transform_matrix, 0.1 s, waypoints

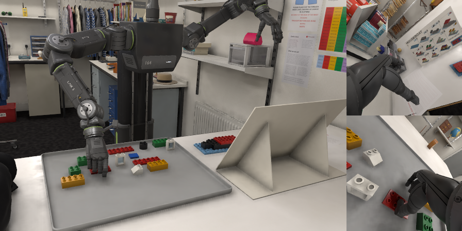R 522 -471 8, -1 0 -100, 98 -21 -1, 25, tips 13 13 91, 13 65 92, 5 37 63, -8 34 56, -18 33 50. L 498 298 424, 0 0 -100, -100 0 0, 81, tips 13 10 103, 18 -89 104, 3 -89 105, -11 -90 102, -24 -88 86. Base. Camera 1326 -808 471, -76 58 -29, 59 81 5
right matrix: 0.213 0.977 -0.008 0.522 0.977 -0.213 0.002 -0.471 0.000 -0.008 -1.000 0.008; gripper: 0.025; thumb: 0.013 0.013 0.091; index: 0.013 0.065 0.092; middle: 0.005 0.037 0.063; ring: -0.008 0.034 0.056; little: -0.018 0.033 0.050
left matrix: 0.002 -1.000 0.001 0.498 -1.000 -0.002 0.000 0.298 0.000 -0.001 -1.000 0.424; gripper: 0.081; thumb: 0.013 0.010 0.103; index: 0.018 -0.089 0.104; middle: 0.003 -0.089 0.105; ring: -0.011 -0.090 0.102; little: -0.024 -0.088 0.086
base: 0.000 0.000 0.000

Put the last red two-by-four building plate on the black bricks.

right matrix: 0.206 0.979 -0.003 0.524 0.979 -0.206 -0.001 -0.472 -0.002 -0.003 -1.000 0.016; thumb: 0.014 0.014 0.091
left matrix: 0.002 -1.000 0.002 0.499 -1.000 -0.002 0.000 0.297 0.000 -0.002 -1.000 0.424
